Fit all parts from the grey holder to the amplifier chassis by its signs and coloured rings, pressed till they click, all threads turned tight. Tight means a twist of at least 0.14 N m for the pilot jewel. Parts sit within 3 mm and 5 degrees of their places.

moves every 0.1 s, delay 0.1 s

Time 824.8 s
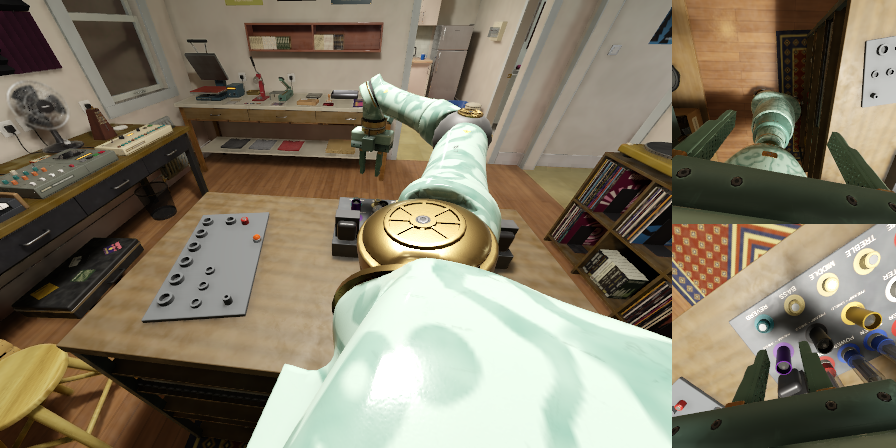C539 R528590422501600500590499457036e554541358 L413547255499600500531500595110e421495186 E428539

B505501500
B510502500
B515503500
B520504500
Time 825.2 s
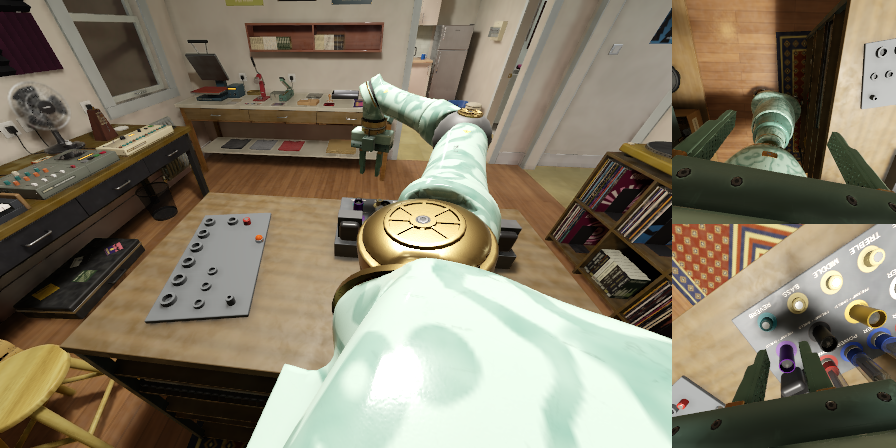C539 R527590422501600500590499457036e554541358 L413547255499600501531500595110e421495186 E428539

B523505501
B526505501
B528506501
B530506501
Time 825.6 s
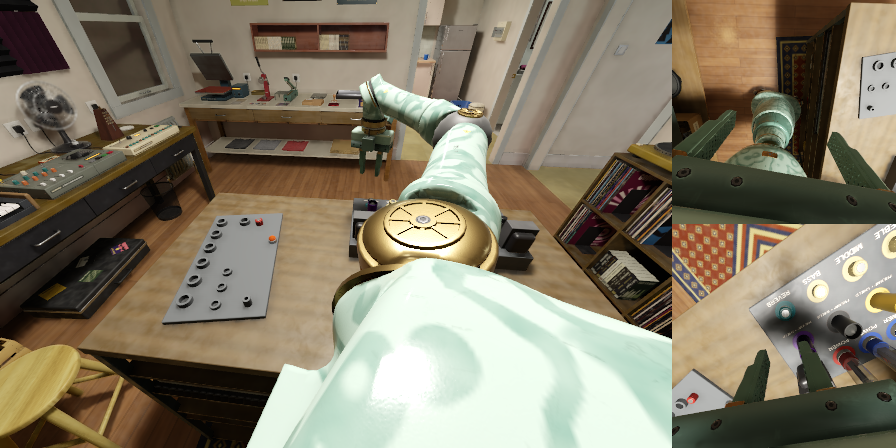C539 R527590422501600500590499457036e556541358 L413547255499600501531500595110e423495186 E428539

B530506501
B529506501
B527505501
B524504501
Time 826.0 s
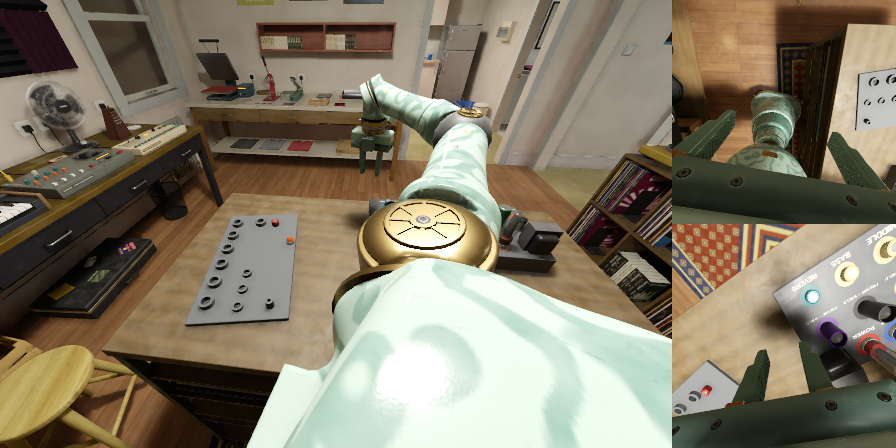C539 R528590422501600500590499457036e556541358 L413547255499600500531500595110e423495186 E428539

B521504500
B517504500
B512503500
R500501502 B507501501
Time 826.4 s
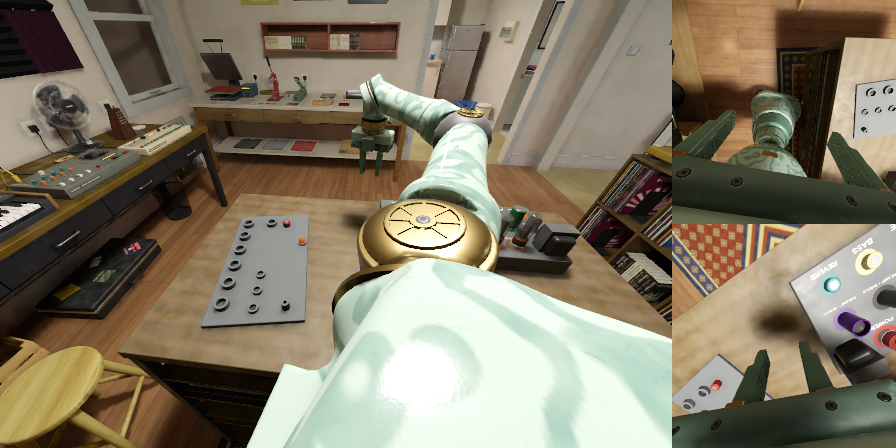C539 R528590422501600500590499457036e556541358 L413547255499600500531500595110e422495186 E428539

hold
hold
hold
hold
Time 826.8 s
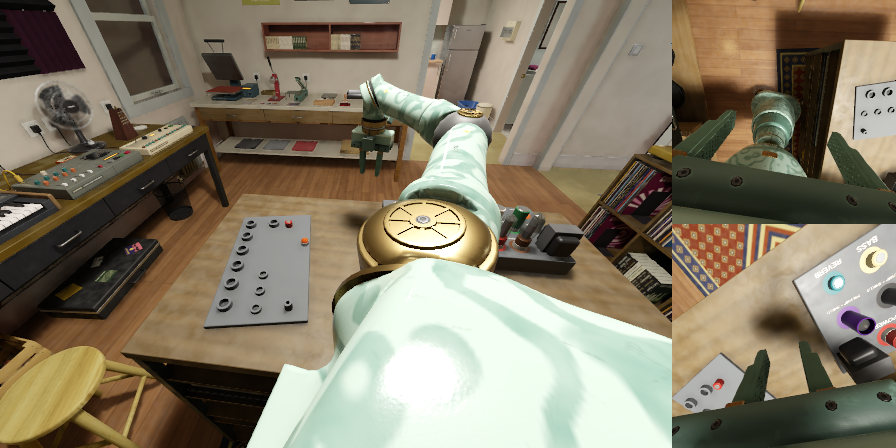C539 R528590422501600500590499457036e554541358 L413547255499600500531500595110e421495186 E428539

hold
hold
hold
hold
hold
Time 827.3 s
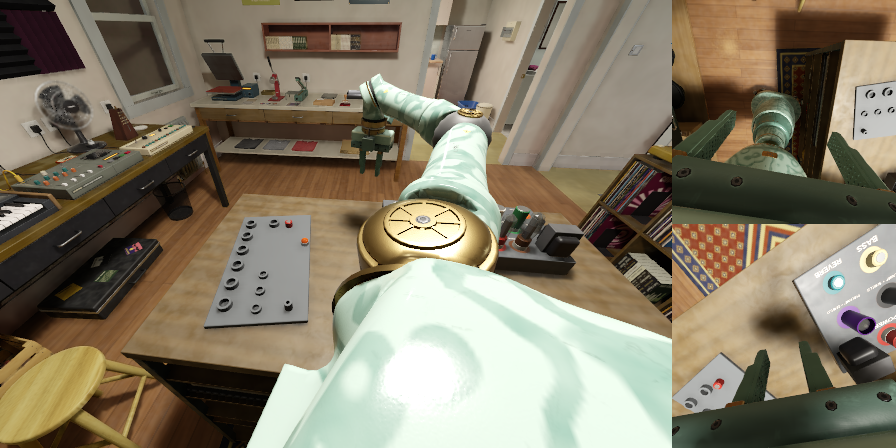C539 R528590422501600500590499457036e554541358 L413547255499600500531500595110e421495186 E428539

R489505501500502500503
R478509499500504500500
R467513498500506500500
R458516496500508500500
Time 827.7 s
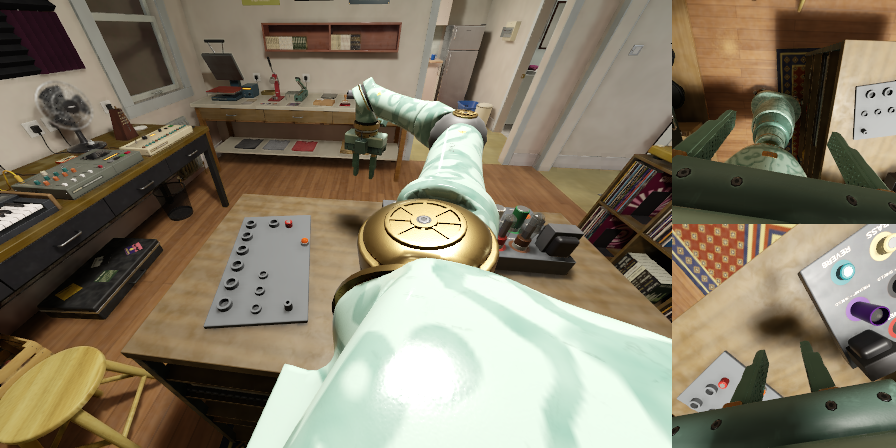C539 R519593421501600501588499452039e551542359 L413547255499600500531500595110e421495186 E428539

R453517496500511500500
R451517496500512500500
R451518495499513501500
R452519495500514501500
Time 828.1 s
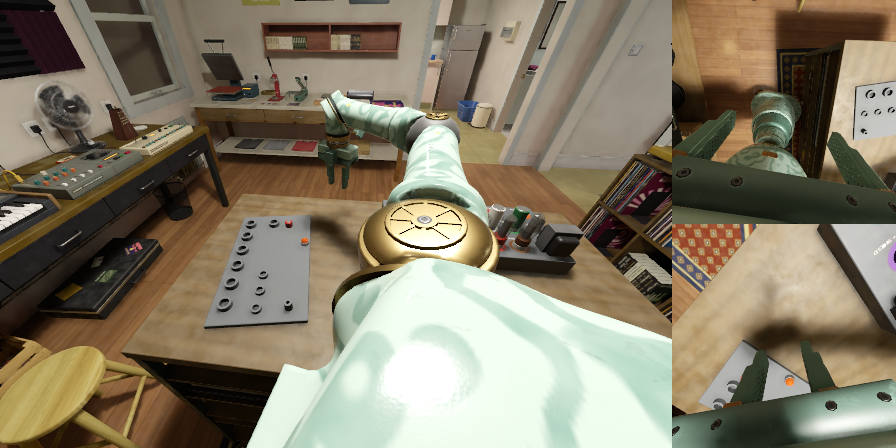C539 R498601419501600500578499437039e541544364 L413547255499600500531500595110e421495186 E428539

R452519495500513500500
R452520495500512500500
R452522496500512501500
R454525496500511501500
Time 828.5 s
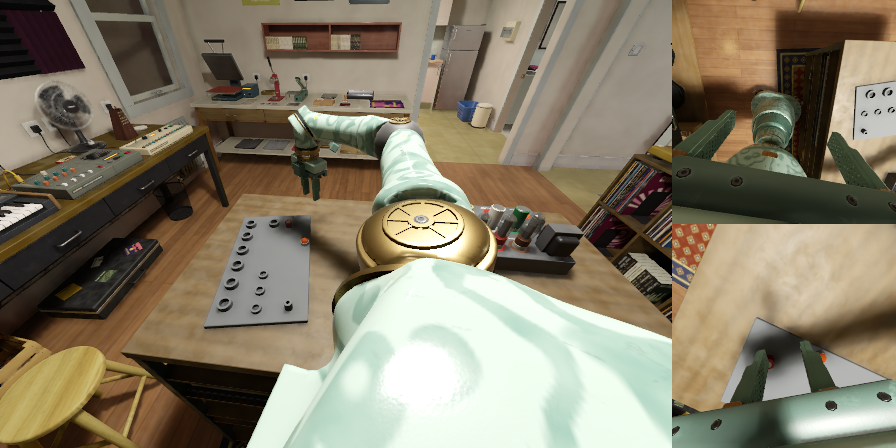C539 R479608416501600500566500425039e530546366 L413547255499600500531500595110e421495186 E428539

R459528496500509500500
R465529497500507500500e472507499
R476528499500504501500
R487524501
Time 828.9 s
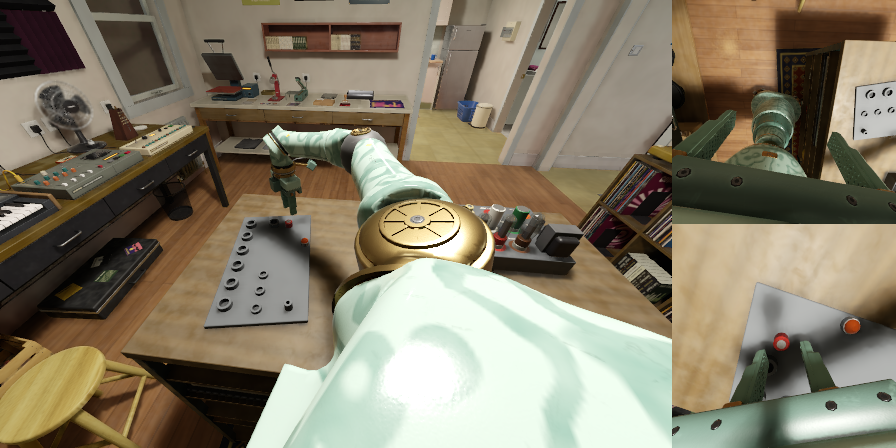C539 R462621414500600500555500417039e512552366 L413547255499600501531500595110e422495186 E428539

R496516502500500500500
R499508503
hold
hold
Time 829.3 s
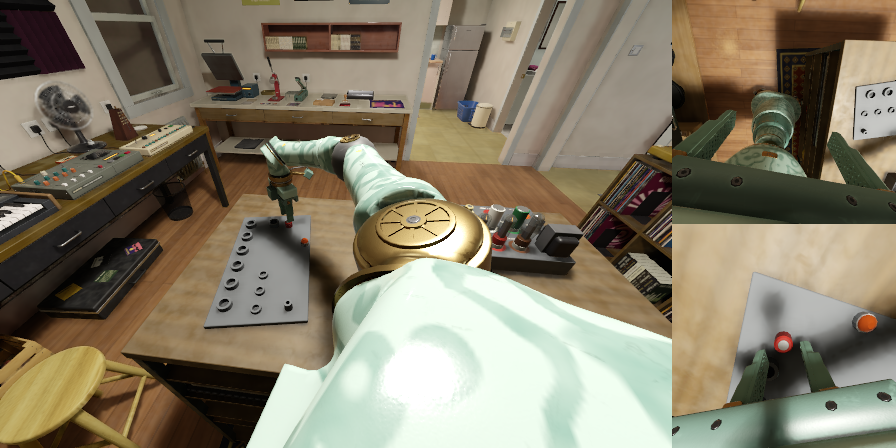C539 R461625414500600500555500417039e509554365 L413547255499600500531500595110e421495186 E428539

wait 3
R498502502
hold
hold
R498501503
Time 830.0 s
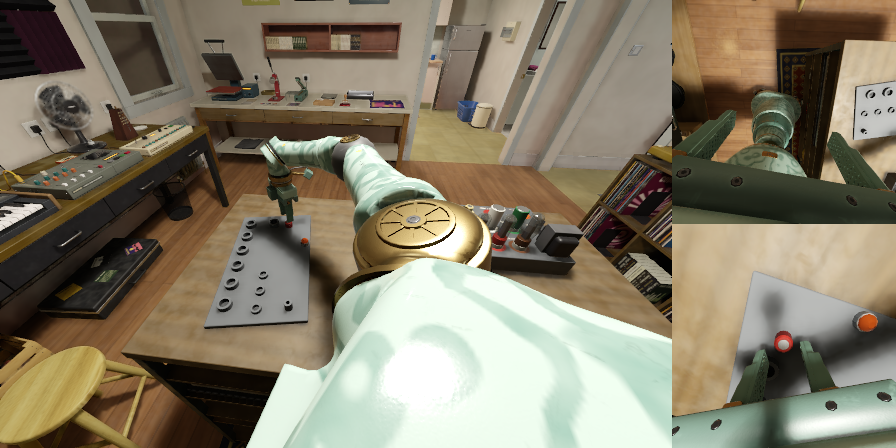C539 R461625414500600500555500417039e509554366 L413547255499600500531500595110e421495186 E428539

hold
hold
R500509503
R501517503
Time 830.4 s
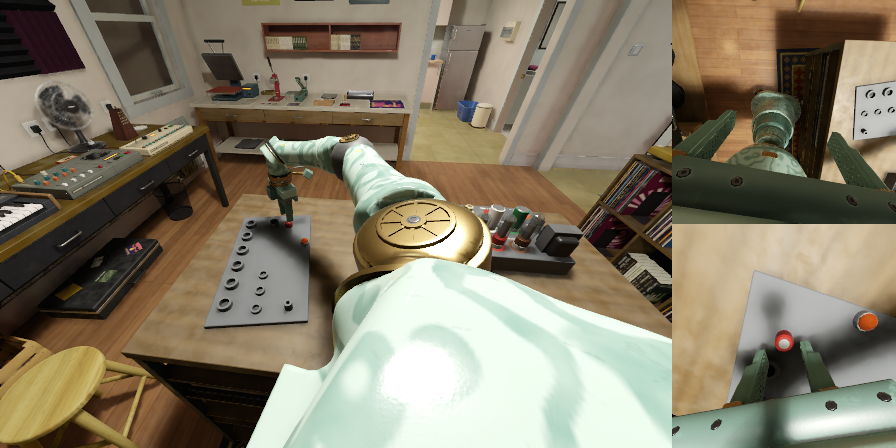C539 R461625414500600500555500417039e509554366 L413547255499600501531500595110e421495186 E428539

R500519503
R499516503
R499511502
hold
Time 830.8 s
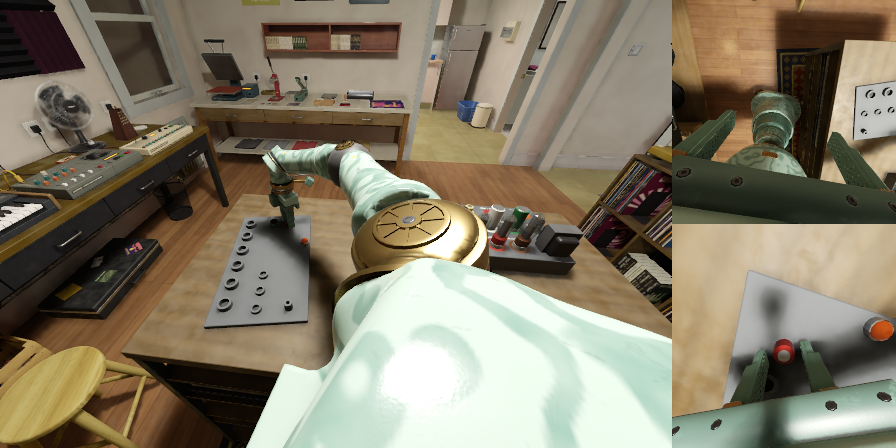C539 R461632414500600500555500417039e507557365 L413547255499600500531500595110e421495186 E428539

R499503502
R499502503500500500461
R499502503
hold
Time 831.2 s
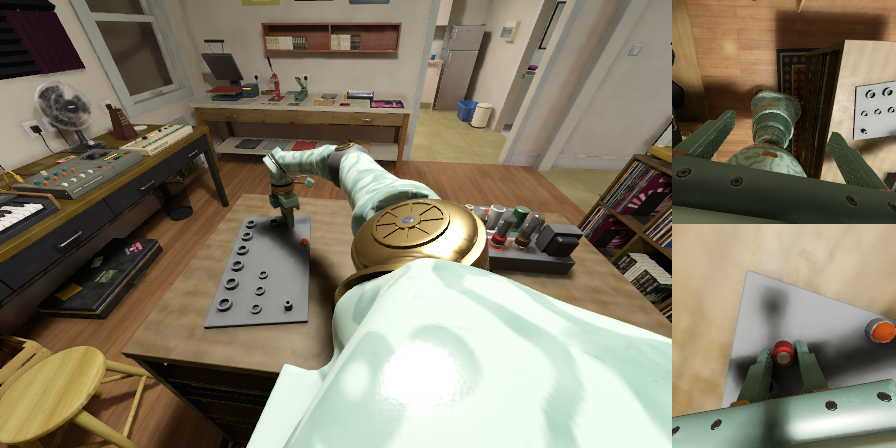C539 R461632414500600500555500417024e507557365 L413547255499600500531500595110e421495186 E428539

hold
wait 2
R499491503
R501478503
R509466503
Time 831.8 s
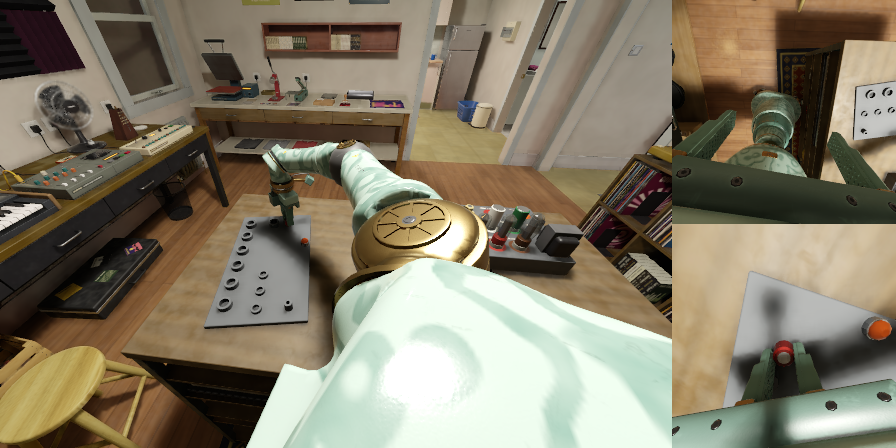C539 R462627414500600500555500417023e510555365 L413547255499600500531500595110e421495186 E428539

R519458503
R528457503
R533460502
R536465502
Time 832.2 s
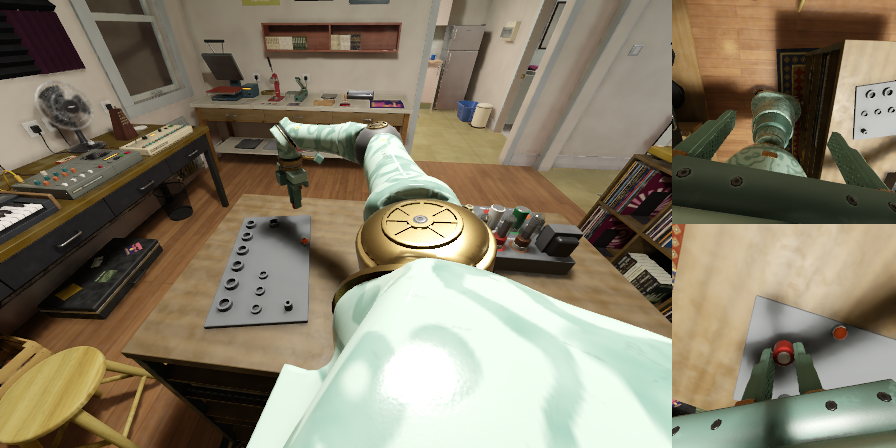C539 R473608414500600501555501417023e525547366 L413547255499600500531500595110e421495186 E428539

R536470503
R531480503
R524491502
R513495502
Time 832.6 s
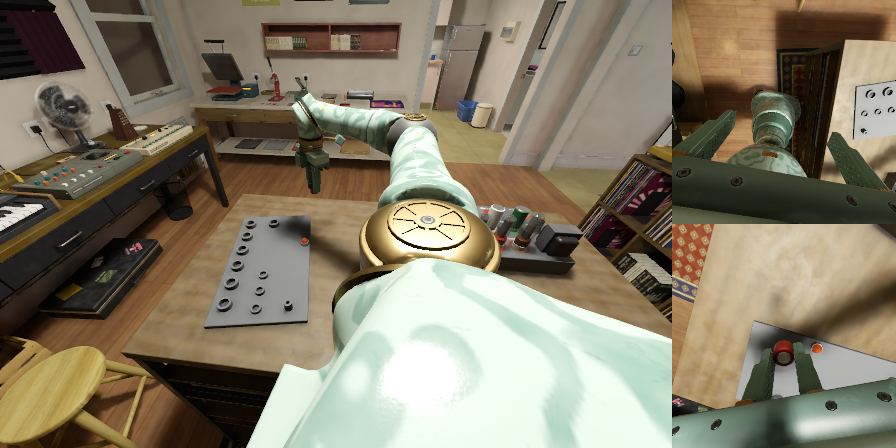C539 R487599414500600500555500417023e537544364 L413547255499600500531500595110e421495186 E428539

R504495502
R500497502
hold
hold
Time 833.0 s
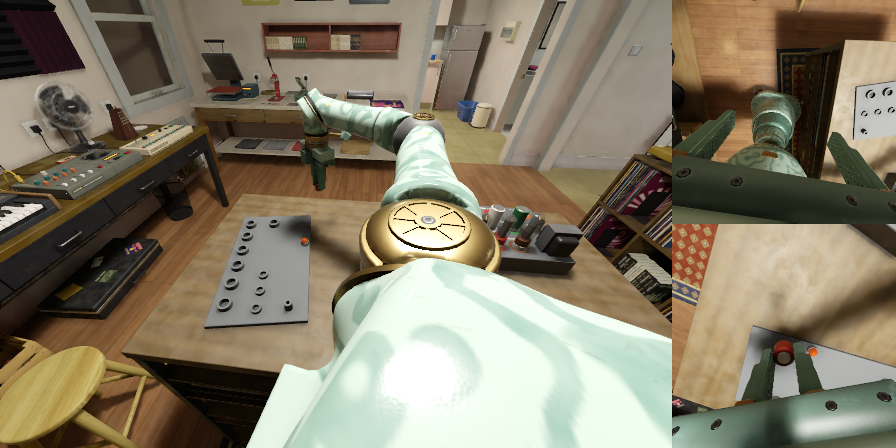C539 R489597414500600500555500417023e538544364 L413547255499600500531500595110e421495186 E428539

B499500500
B494499500
B483496500
B471493500
B461492500
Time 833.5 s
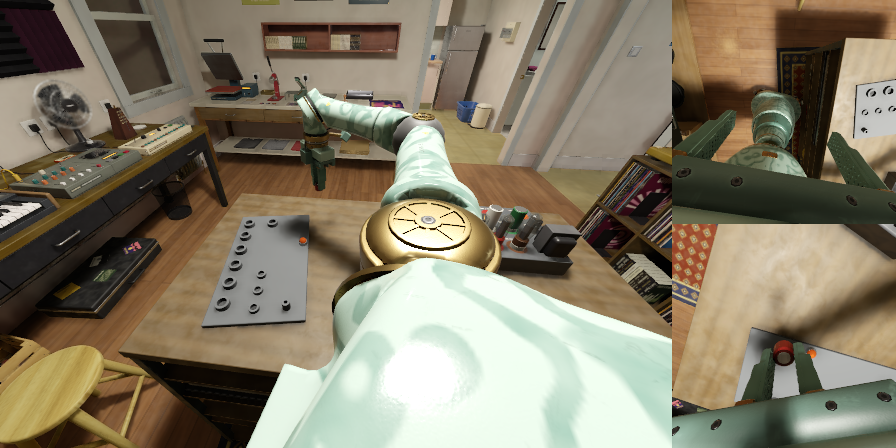C539 R489597414501600500555500417023e542544364 L413547255500600500531500595110e425495186 E428539

R503501502 B453490499
B449489499
B449489500
B451490500
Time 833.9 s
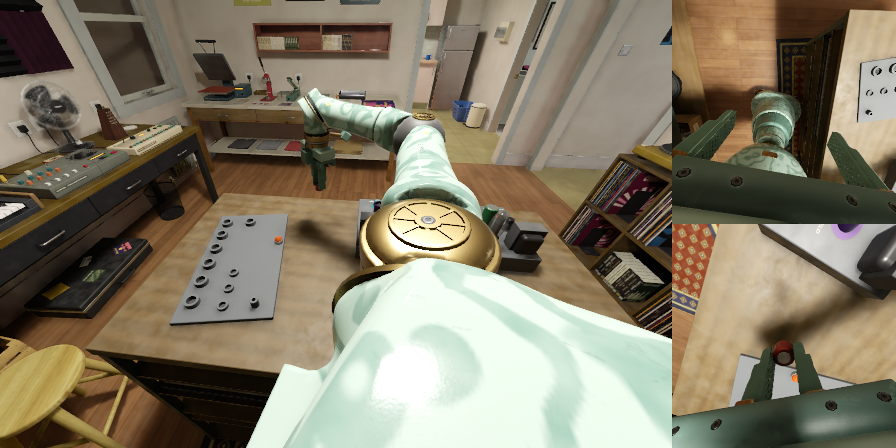C539 R489597414500600500555500417023e538544364 L413547255499600501531500595110e421495186 E428539

B456491500
B464492500
B474494500
B487497499
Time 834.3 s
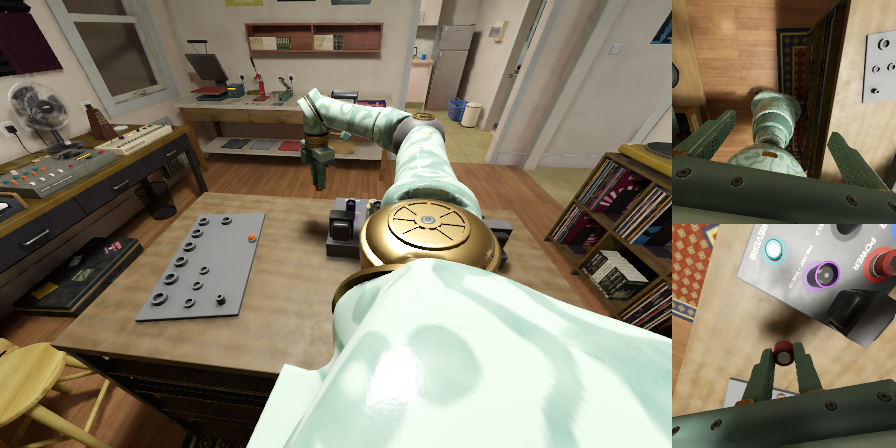C539 R488597414500600500555500417023e537544364 L413547255499600501531500595110e421495186 E428539

hold
hold
hold
hold
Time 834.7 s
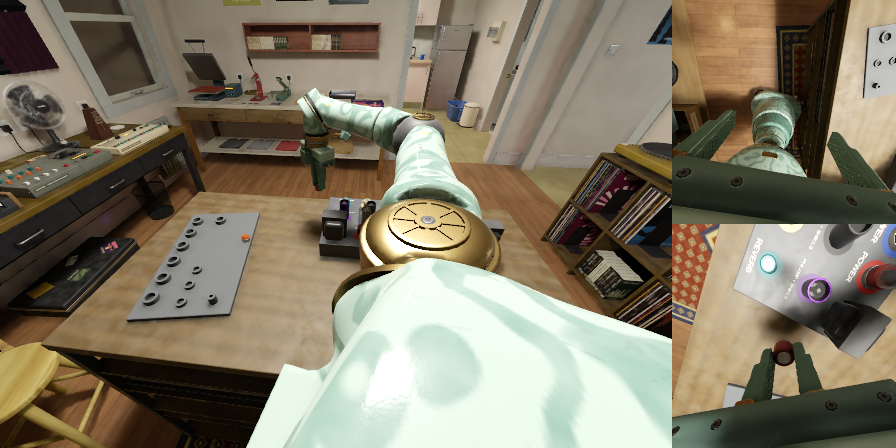C539 R489597414500600500555500417023e539544364 L413547255500600500531500595110e422495186 E428539

R501501502
hold
hold
hold
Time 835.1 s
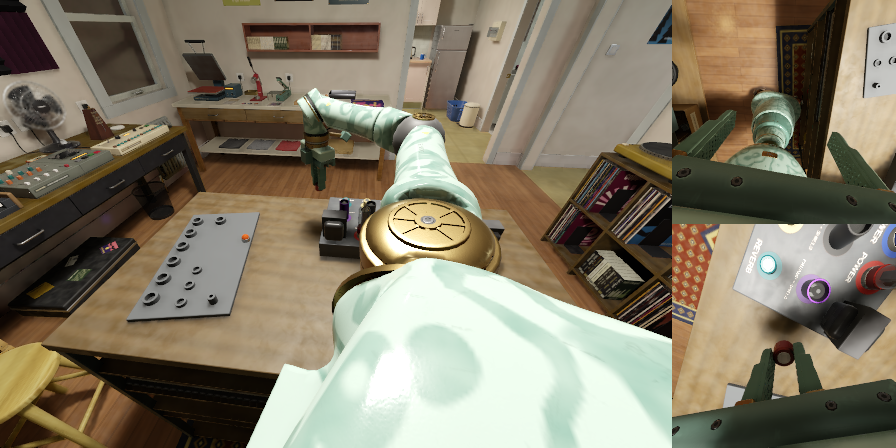C539 R489597414500600500555500417023e538544364 L413547255499600500531500595110e421495186 E428539

hold
hold
R511502503
R524502503
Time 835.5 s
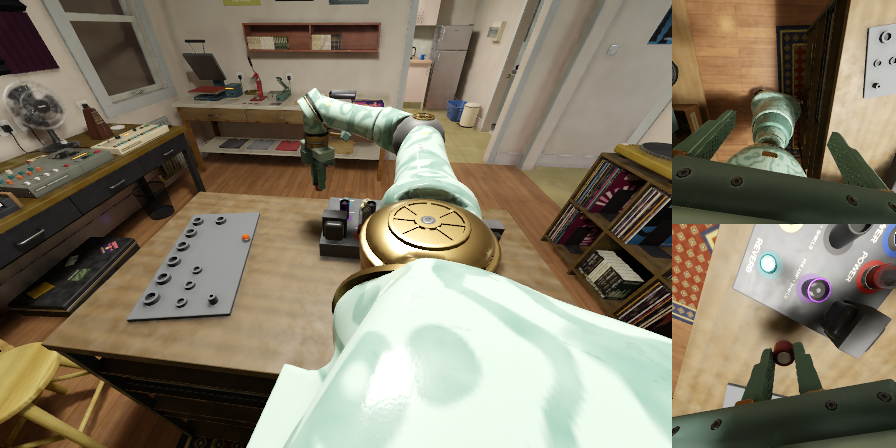C539 R489597414500600500555500417023e540544364 L413547255499600500531500595110e421495186 E428539

R538502504
R548502505
R552503505
R554503505e534497484
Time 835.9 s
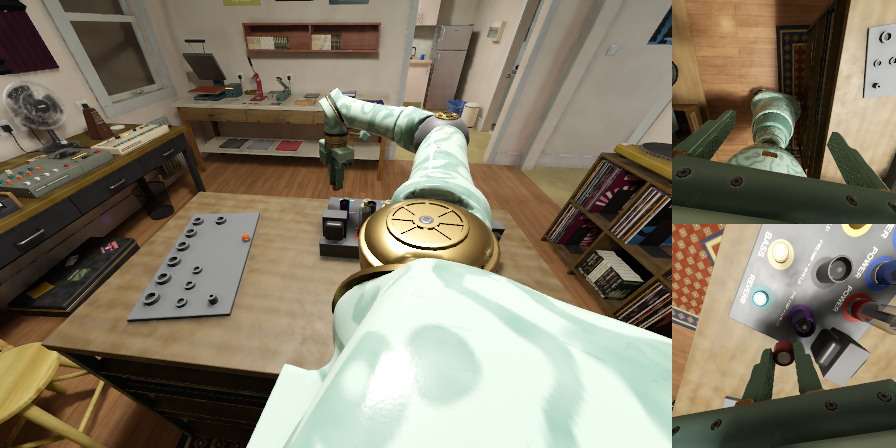C539 R507597415500600500555500417023e552542359 L413547255499600501531500595110e421495186 E428539

R554502505e533497481
R554502505500499500500e530498482
R554503505
R554504505
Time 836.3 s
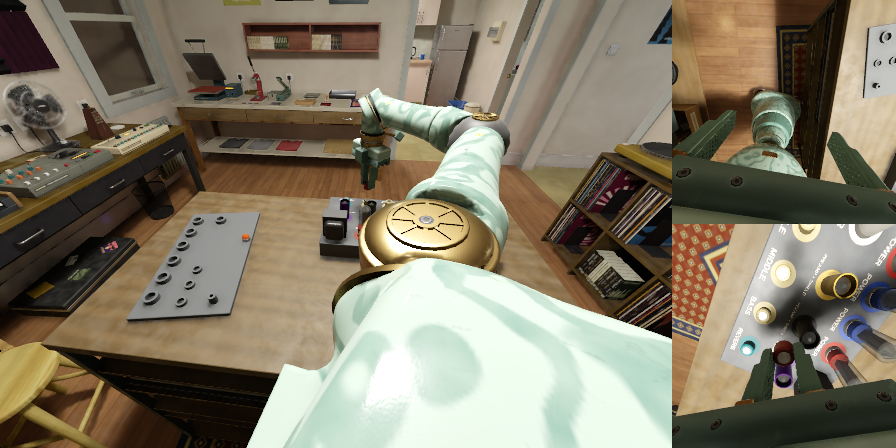C539 R532598416499600500556501417023e564542352 L413547255499600501531500595110e421495186 E428539

R554504505
R554504505e517498487
R554506505e515501487
R553509505e511503492
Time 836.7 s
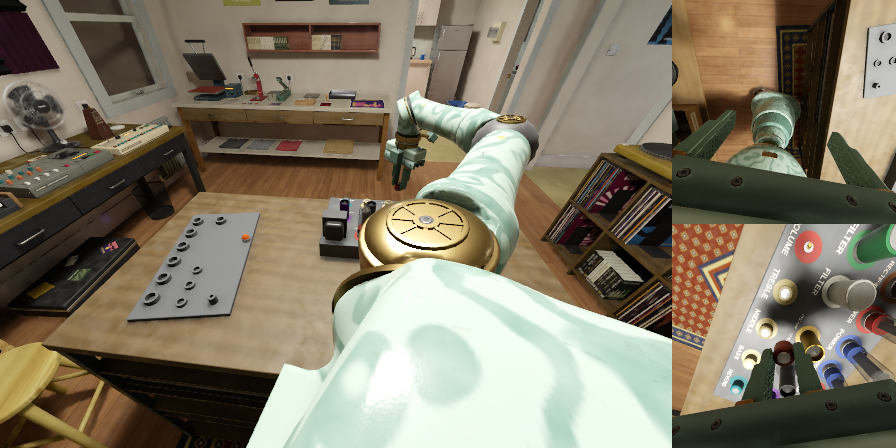C539 R556599417499600500556500417023e569541348 L413547255499600501531500595110e421495186 E428539

R551513505500499499500
R546517505
R532519505
R518520504
